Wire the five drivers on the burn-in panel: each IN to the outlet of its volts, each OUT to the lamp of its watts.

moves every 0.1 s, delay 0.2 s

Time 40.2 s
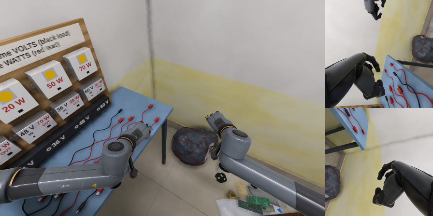C546 R565632350547575546451480585012t517526607i526566609m506544574r487540567e616593246 L475631338469575558426519436012t517474608i526434609m506456575r487460567e387584270

B551500499
B542500499
B531500499
B517500500
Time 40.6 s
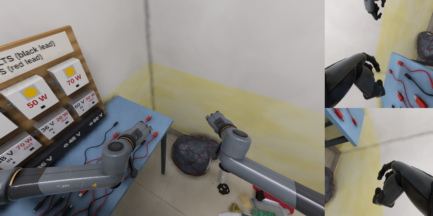C546 R565632350547575545451480585012t517526607i526566609m506544574r487540567e616593244 L475631338469576558426519436012t517474608i526434609m506456575r487460567e387583268

B505500503
B498500510
B496500520
L499500499 B495500532
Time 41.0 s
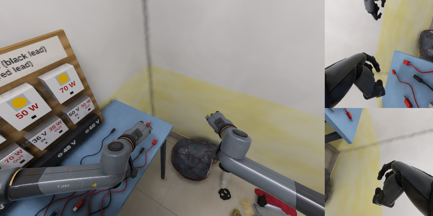C546 R565632350547575546451480585012t517526607i526566609m506544574r487540567e616593243 L475631338469575558426519436012t517474608i526434609m506456575r487460567e387583265

R498501502 B493500543
L498501501 B492500553
B490499560
R499498498 B489499566
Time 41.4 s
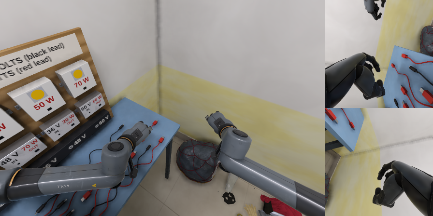C546 R564632350547575546451480585012t517526607i526566609m506544574r487540567e615594245 L474631338469575558426519436012t517474608i526434609m506456575r487460567e386583263

L500499498500499500500 B488499572
B488499576
L500500501 B487499579
B487499581
